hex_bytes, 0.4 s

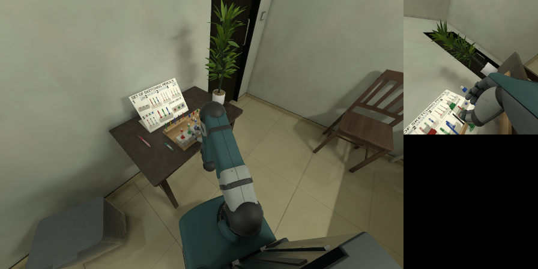R -46 627 583, -79 -17 59, 61 -9 79, 24, tips 15 27 124, 21 66 126, 4 66 125. Base. Camera 728, 0 75 66, 100 0 0

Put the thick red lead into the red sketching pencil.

8178077CE7EC76D7A0BE1800800800800800800800800800800800800
